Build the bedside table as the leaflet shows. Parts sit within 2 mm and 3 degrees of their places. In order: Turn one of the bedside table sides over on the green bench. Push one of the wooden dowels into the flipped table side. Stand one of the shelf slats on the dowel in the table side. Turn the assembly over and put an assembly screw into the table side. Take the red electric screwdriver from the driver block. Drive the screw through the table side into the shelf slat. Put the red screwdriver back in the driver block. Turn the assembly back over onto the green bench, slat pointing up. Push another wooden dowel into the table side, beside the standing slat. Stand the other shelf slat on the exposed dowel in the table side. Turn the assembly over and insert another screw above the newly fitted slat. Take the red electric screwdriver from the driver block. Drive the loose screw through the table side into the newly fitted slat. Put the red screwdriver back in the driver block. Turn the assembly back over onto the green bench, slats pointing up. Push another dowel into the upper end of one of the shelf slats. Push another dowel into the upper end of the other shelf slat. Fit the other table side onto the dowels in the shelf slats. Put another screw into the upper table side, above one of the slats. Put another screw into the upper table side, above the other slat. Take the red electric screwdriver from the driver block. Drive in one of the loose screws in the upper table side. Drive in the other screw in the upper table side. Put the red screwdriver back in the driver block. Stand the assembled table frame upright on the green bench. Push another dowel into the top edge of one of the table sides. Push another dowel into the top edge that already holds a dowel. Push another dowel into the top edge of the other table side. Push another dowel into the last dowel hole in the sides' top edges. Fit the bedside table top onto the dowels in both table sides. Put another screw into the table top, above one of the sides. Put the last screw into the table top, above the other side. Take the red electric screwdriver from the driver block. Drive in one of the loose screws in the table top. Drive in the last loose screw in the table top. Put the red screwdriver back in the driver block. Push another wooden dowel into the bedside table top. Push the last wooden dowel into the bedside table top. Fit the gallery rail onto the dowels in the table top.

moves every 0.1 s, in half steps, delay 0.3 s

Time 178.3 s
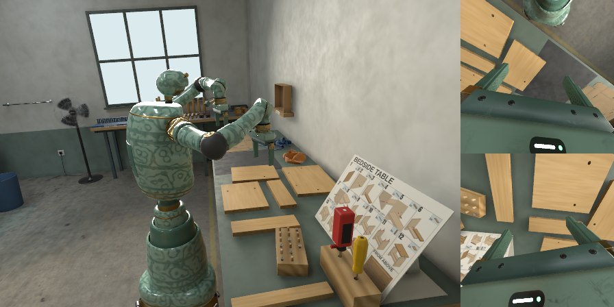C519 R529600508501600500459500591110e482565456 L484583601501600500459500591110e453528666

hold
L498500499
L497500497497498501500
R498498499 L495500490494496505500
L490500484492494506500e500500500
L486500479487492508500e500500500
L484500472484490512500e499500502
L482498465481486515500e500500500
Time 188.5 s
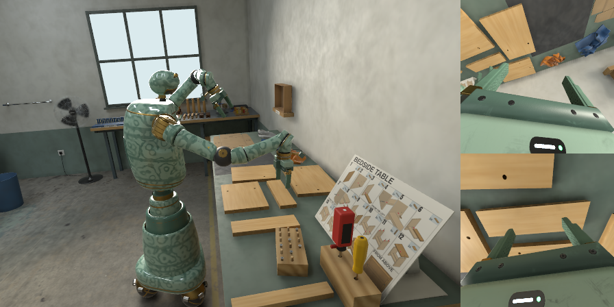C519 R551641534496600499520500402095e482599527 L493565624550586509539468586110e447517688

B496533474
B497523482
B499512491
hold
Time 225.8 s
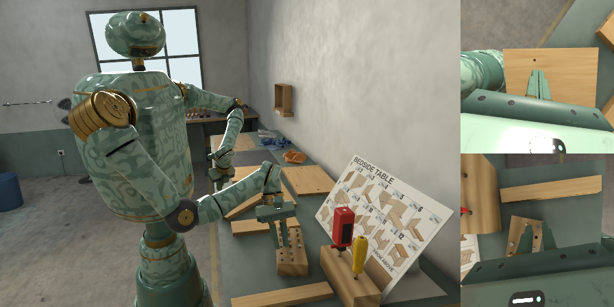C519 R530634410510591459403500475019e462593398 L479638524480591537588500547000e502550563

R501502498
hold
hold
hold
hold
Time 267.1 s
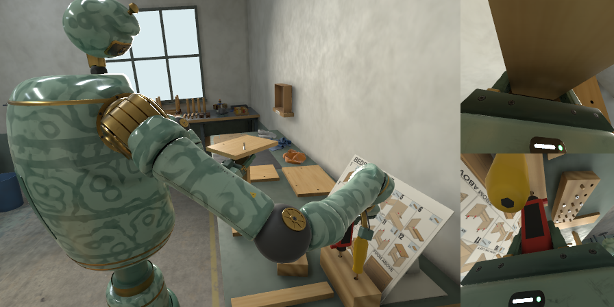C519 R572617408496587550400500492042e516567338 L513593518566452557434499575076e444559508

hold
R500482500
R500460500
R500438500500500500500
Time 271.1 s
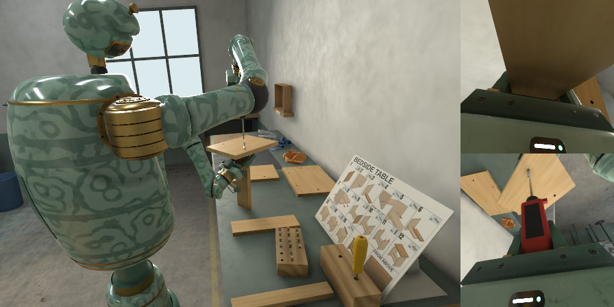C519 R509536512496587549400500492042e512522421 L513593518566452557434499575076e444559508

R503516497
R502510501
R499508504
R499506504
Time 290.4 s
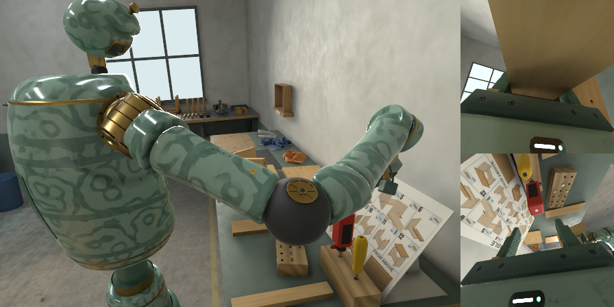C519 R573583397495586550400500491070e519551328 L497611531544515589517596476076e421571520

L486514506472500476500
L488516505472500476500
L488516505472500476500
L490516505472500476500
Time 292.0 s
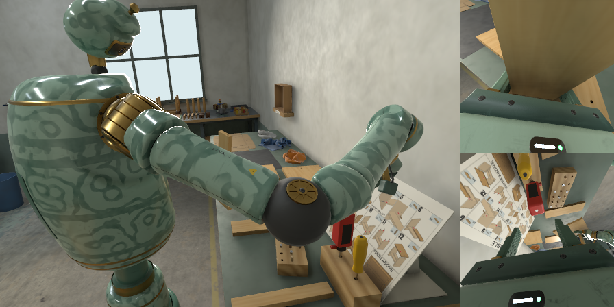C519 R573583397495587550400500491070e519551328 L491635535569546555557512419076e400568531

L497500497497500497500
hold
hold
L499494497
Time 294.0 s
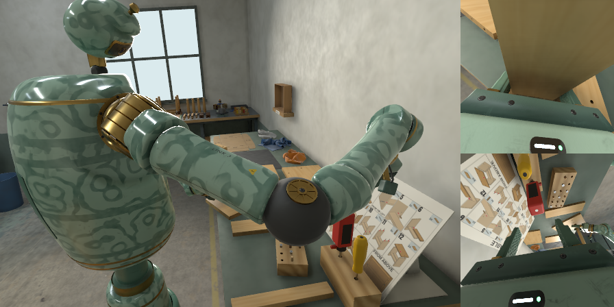C519 R573583397496587550400500491070e519551328 L491650535572547551557501418086e402575525

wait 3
L498502499
hold
L498502499
hold
hold
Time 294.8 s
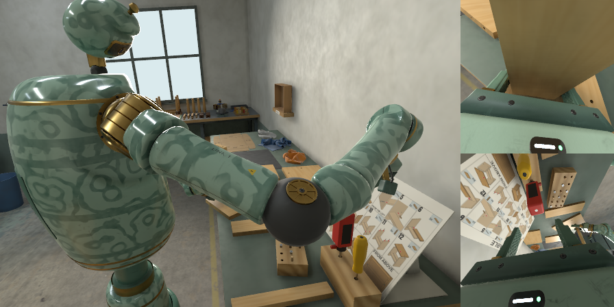C519 R573582397496586550400500491070e519551328 L491650534572547551557502418086e402575525

R470512508487500502500 L486490491
R441524515473498506460 L474478482
R416538522463498510460 L463464476
R402550524455500509460 L455458471e462482520
R407568523452502506488 L452456466e461482519
R422582522451504503500 L451460464e460488513
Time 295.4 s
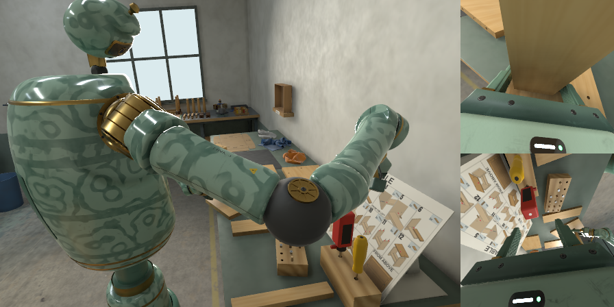C519 R565586399493592538401496491046e519550328 L487647532572547551557502418086e397574528

R438596523451506502500 L438474458
R454600521451510495500 L426488454
R461606517450512491500 L432498458
R469604513451514489500 L446500466
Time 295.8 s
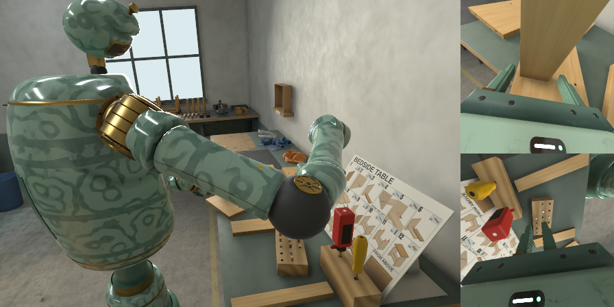C519 R546603404489599503401489496019e523556339 L476638524572548551557501418086e387571531

R477590507459514489500 L471500480
R486568504469512490500
R493538502483508495500e490524539
R496512501494502498500
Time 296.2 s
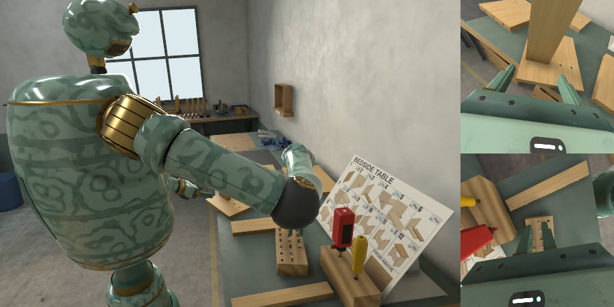C519 R538626408493594468400496509019e523565358 L463638516572548551557501418086e380572529

R498500499
hold
hold
hold
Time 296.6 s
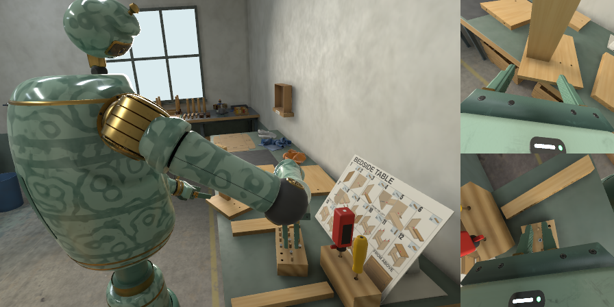C519 R537633408494590458401500514019e522568363 L462638516572547551557502418086e380572529

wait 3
R503526499
R505550497
R505548497502500501500
R502534501
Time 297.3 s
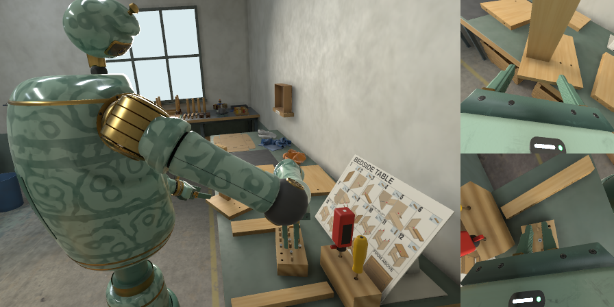C519 R537633408495591458401500513019e522568363 L462638516572547551557501418086e380572529

R500518500
hold
hold
R500500500500500500481
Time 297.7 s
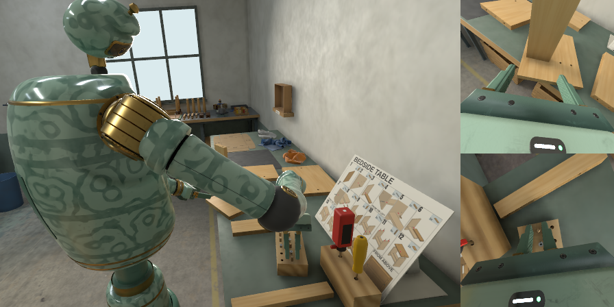C519 R538643408494591459401499514019e519573365 L463638516572547551557501418086e380572529

hold
hold
hold
hold
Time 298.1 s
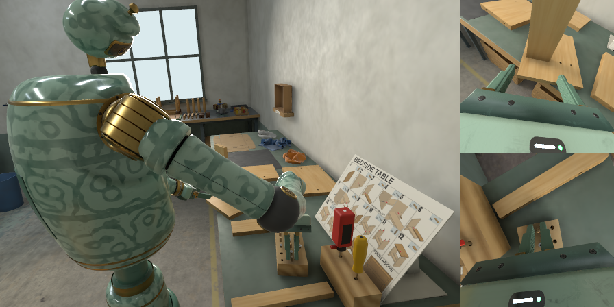C519 R538643408494591459401499514006e519573365 L462638516572547551557501418086e380572529

hold
R500484500
R500466500
R499440504500494500500
R496426511502486501500
R492446531506468502500
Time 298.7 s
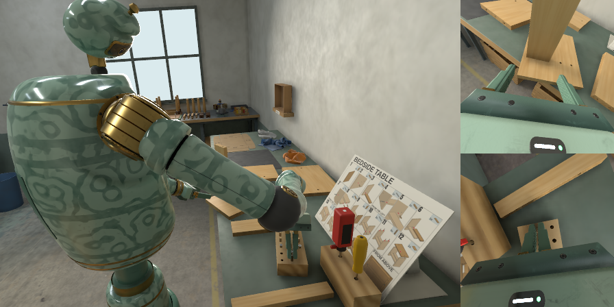C519 R538640408494591459401500513006e520571364 L463638516572547551557501418086e380572529

R491474548510450503500
R488490557511440504500
R486496558511438504500e485524522
R481498559510438503500e482526524
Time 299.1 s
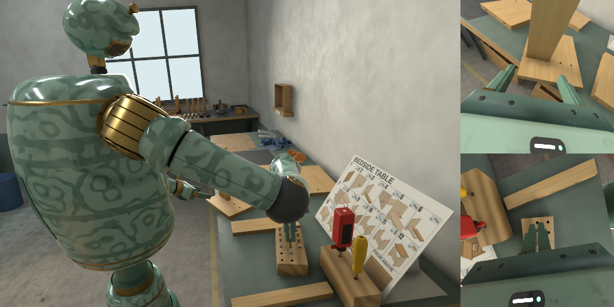C519 R537629415503593463401499490006e523567365 L462638516572547551557502418086e380572529

R480500559508438502500
R479500560508438502500
R478502558506440502500
R476504557506438502500
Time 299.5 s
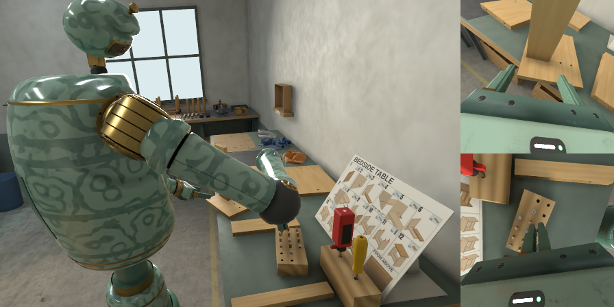C519 R533628428516595473416499446006e519572370 L462638516572547551557501418086e380572529

R473504559505438504500
R471504558503438503500
R471504558504438501500
R470506556504438501500
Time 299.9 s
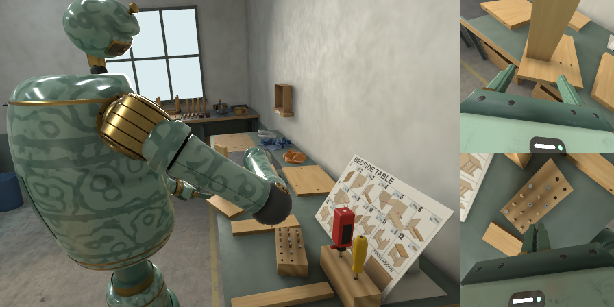C519 R528629440523596486449500414006e516575376 L462638516572547551557501418086e380572529

R468506555504438501500
R468504557504438501500
R468502557504438499500
R466504554504438499500
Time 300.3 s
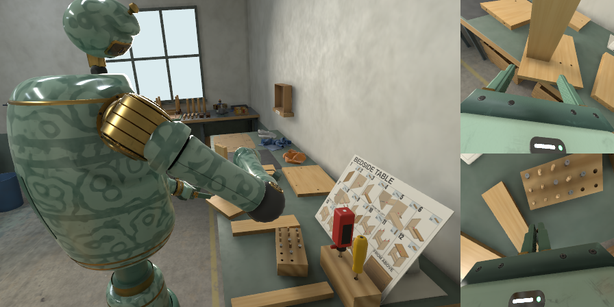C519 R522630453526597500494502400006e514577381 L462638516572547551557501418086e380572529

R464504554504438499500
R464502554505438497500
R464502554505438497500
R462504553506438495500
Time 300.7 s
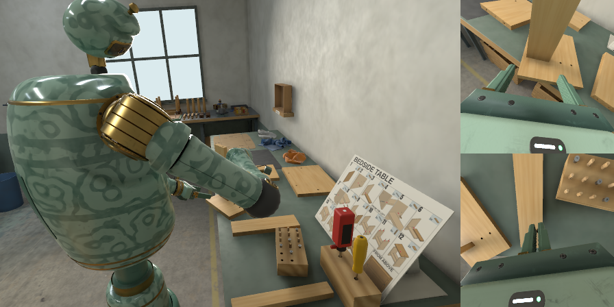C519 R515631465523596514540504408006e512577386 L462638516572547551557501418086e380572529

R462502553508438496500
R461502551508438494500
R461502551508438494500
R459502550511440493500
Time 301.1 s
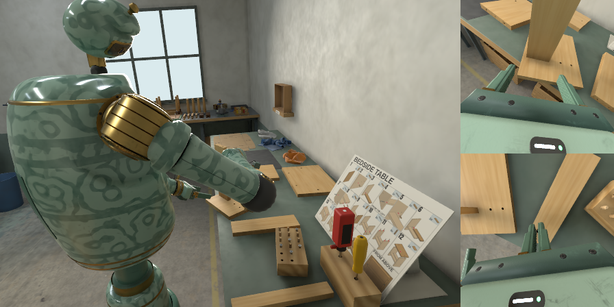C519 R507632477516595527577505436006e511576392 L462638516572547551557501418086e380572529

R460502548511440493500
R467500540509450492500
R473498531508462494500
R484500516505478497500
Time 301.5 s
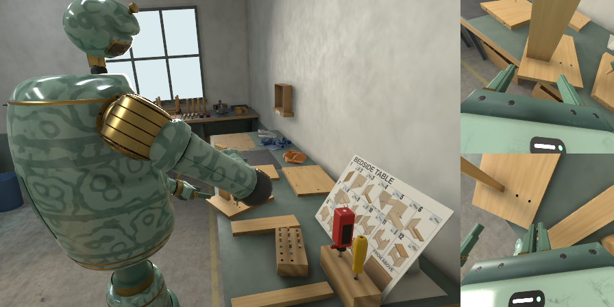C519 R498633488506592538597503477006e509575397 L462638516572547551557501418086e380572529

hold
hold
R501500498500500500500
R500500500
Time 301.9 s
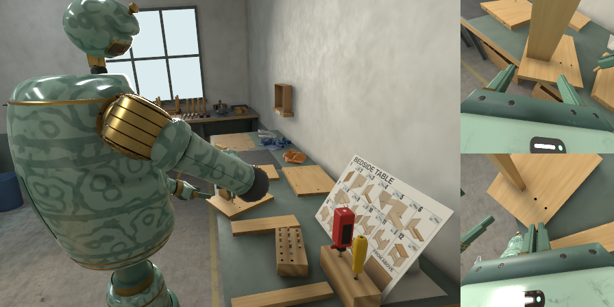C519 R494633493502590543600500496006e509574399 L462638516572547551557501418086e380572529

B500502498
B500510492
B501520483
B502530474
L497500503500500500500 B502537468
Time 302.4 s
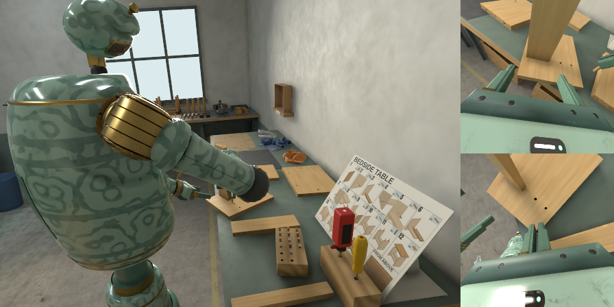C519 R495633493502590543600500495006e508574400 L463638516572547551557502418086e380572531

B502542464
B503546461
B503546460
B503545461
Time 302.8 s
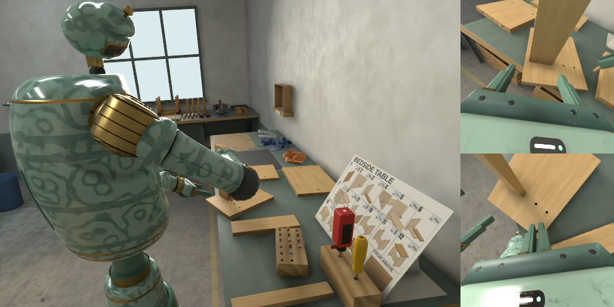C519 R494633498505591542599500487006e498574404 L464638523576547545550502413086e383572547

B502540465
B502533471
B501524480
B501514488
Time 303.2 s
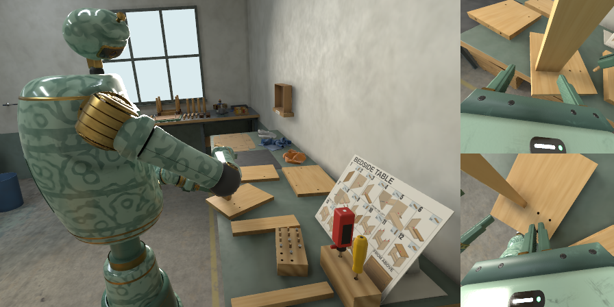C519 R493633505510591541597500475006e487574411 L467638534581547535539502408086e389572566

hold
hold
hold
hold
